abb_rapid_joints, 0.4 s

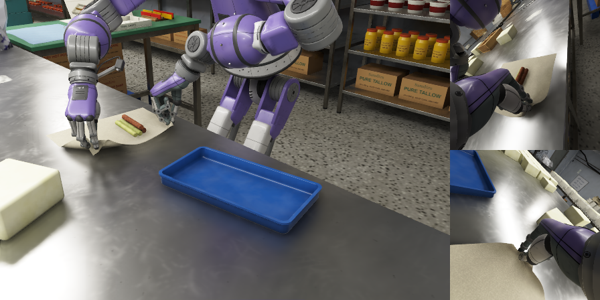R joints 84 12 -76 72 54 -51 9, 564 86 35, 0 0 -100, 64 76 0, 0, tips 15 40 124, 23 50 126, 3 46 125, -10 43 56. L joints 89 58 -105 134 27 -46 47, 342 85 34, -1 1 -100, -65 76 1, 0, tips 14 -39 125, 24 -48 125, 5 -48 126, -10 -43 56. Torso joints 446. Base. Camera 944 931 466, -62 -64 -46, -72 69 0
T_ROB_R: MoveAbsJ [83.8,12.1,-75.9,72.3,53.8,-50.8,9.4], vmax, fine, tool0;
T_ROB_R: g_MoveTo 0.0;
T_ROB_R: Set_thumb [15.1,39.5,124.5];
T_ROB_R: Set_index [23.4,49.8,125.5];
T_ROB_R: Set_middle [2.7,45.6,124.6];
T_ROB_R: Set_ring [-10.1,42.8,55.7];
T_ROB_L: MoveAbsJ [88.8,57.7,-104.9,133.6,27.1,-46.1,46.9], vmax, fine, tool0;
T_ROB_L: g_MoveTo 0.0;
T_ROB_L: Set_thumb [14.2,-38.6,125.4];
T_ROB_L: Set_index [23.7,-48.4,125.1];
T_ROB_L: Set_middle [4.5,-47.6,125.7];
T_ROB_L: Set_ring [-10.0,-42.7,55.7];
Set_torso [446.0];
Set_base [0.0,0.0,0.0];

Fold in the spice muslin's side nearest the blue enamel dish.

T_ROB_R: MoveAbsJ [85.8,13.6,-74.4,68.4,73.2,-51.9,-20.6], vmax, fine, tool0;
T_ROB_R: g_MoveTo 0.6;
T_ROB_R: Set_thumb [17.0,58.9,116.6];
T_ROB_R: Set_index [20.7,40.1,121.5];
T_ROB_R: Set_middle [5.1,39.0,121.0];
T_ROB_R: Set_ring [-10.1,42.3,56.0];
T_ROB_L: MoveAbsJ [104.2,52.3,-115.9,127.0,53.8,-31.6,14.0], vmax, fine, tool0;
T_ROB_L: Set_thumb [16.7,-61.7,116.1];
T_ROB_L: Set_index [20.8,-39.5,121.2];
T_ROB_L: Set_middle [5.2,-37.9,120.3];
T_ROB_L: Set_ring [-10.0,-42.6,55.8];
